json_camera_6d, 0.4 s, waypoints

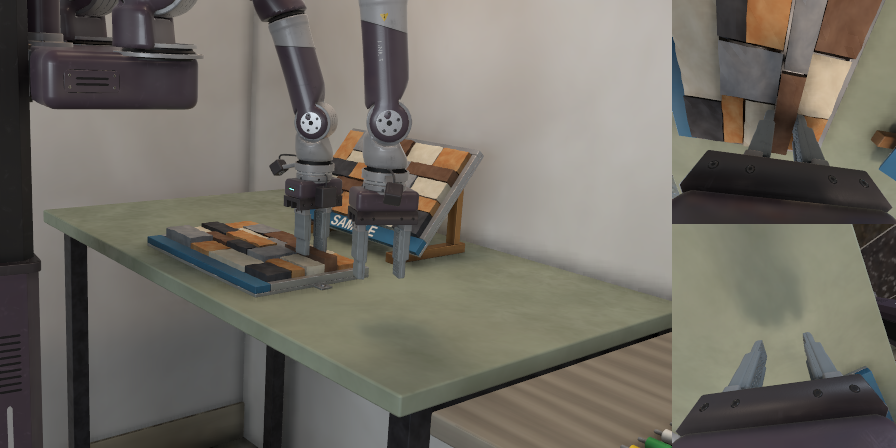R 65 68 1250, -5 98 21, -96 1 -27, 52. L -44 40 1486, -4 98 21, 78 -10 62, 28. Base. Camera 413, 5 -98 -22
{"right": {"position": [0.065, 0.068, 1.250], "rotation": [0.261, 0.220, -0.940, -0.964, 0.006, -0.266], "gripper": 0.052}, "left": {"position": [-0.044, 0.040, 1.486], "rotation": [-0.629, -0.194, 0.753, 0.776, -0.101, 0.622], "gripper": 0.028}, "base": [0.000, 0.000, 0.000]}

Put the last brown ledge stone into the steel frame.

{"right": {"position": [0.065, 0.068, 1.250], "rotation": [0.261, 0.220, -0.940, -0.964, 0.006, -0.266], "gripper": 0.052}, "left": {"position": [-0.044, 0.042, 1.486], "rotation": [-0.629, -0.193, 0.753, 0.776, -0.102, 0.622], "gripper": 0.017}, "base": [0.000, 0.000, 0.000]}
